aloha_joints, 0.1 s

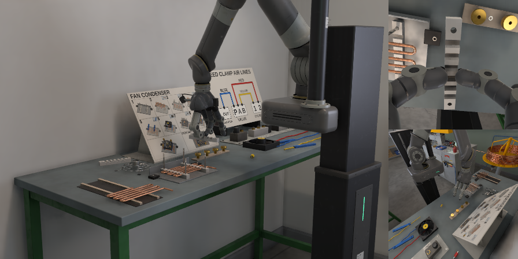R joints -81 35 -55 131 32 43 59, 400 195 111, 1 -6 -100, 23 -97 6, 8, tips 0 -19 158, 30 97 176, 0 13 161, -30 94 176. Torso joints 849. Base. Camera -866 1416 466, 72 -67 -18, -68 -73 0
[-1.410, 0.609, -0.960, 2.279, 0.560, 0.753, 1.033, 0.05, 0.000, -0.019, 0.158, 0.030, 0.097, 0.176, 0.000, 0.013, 0.161, -0.030, 0.094, 0.176, 0.849, 0.000, 0.000, 0.000]

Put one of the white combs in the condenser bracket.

[-1.522, 0.643, -0.977, 2.228, 0.556, 0.827, 1.197, 0.00, 0.000, -0.013, 0.155, 0.030, 0.097, 0.176, 0.000, 0.002, 0.154, -0.030, 0.094, 0.176, 0.849, 0.000, 0.000, 0.000]
